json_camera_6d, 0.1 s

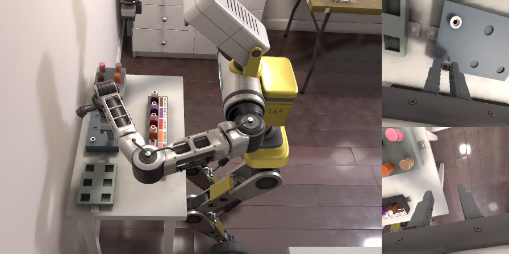R -232 -377 1536, -8 64 76, -3 -77 64, 40. L -272 26 1367, -8 64 77, -3 -77 64, 15. Base. Camera 1153, 8 -64 -76
{"right": {"position": [-0.232, -0.377, 1.536], "rotation": [-0.997, -0.026, -0.077, -0.029, -0.767, 0.641], "gripper": 0.040}, "left": {"position": [-0.272, 0.026, 1.367], "rotation": [-0.996, -0.025, -0.083, -0.034, -0.770, 0.638], "gripper": 0.015}, "base": [0.000, 0.000, 0.000]}

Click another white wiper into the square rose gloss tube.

{"right": {"position": [-0.232, -0.377, 1.536], "rotation": [-0.997, -0.027, -0.078, -0.029, -0.768, 0.640], "gripper": 0.040}, "left": {"position": [-0.228, 0.015, 1.343], "rotation": [-0.996, -0.024, -0.082, -0.034, -0.769, 0.638], "gripper": 0.000}, "base": [0.000, 0.000, 0.000]}
